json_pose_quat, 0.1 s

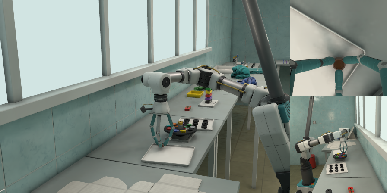R 559 107 848, 0 0 -100, 27 -96 0, 20, tips 0 -15 199, 15 9 199, -14 8 199. Base. Camera -80 1295 1361, 51 -84 -21, -86 -51 -2
{"arm": {"position": [0.559, 0.107, 0.848], "rotation": [0.001, 0.991, 0.136, 0.000], "gripper": 0.020, "thumb": [0.000, -0.015, 0.199], "index": [0.015, 0.009, 0.199], "middle": [-0.014, 0.008, 0.199]}, "base": [0.000, 0.000, 0.000]}

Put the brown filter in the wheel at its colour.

{"arm": {"position": [0.544, 0.066, 0.875], "rotation": [0.000, 0.994, 0.110, 0.000], "gripper": 0.005, "thumb": [0.000, -0.002, 0.195], "index": [-0.002, -0.001, 0.193], "middle": [0.003, -0.002, 0.193]}}
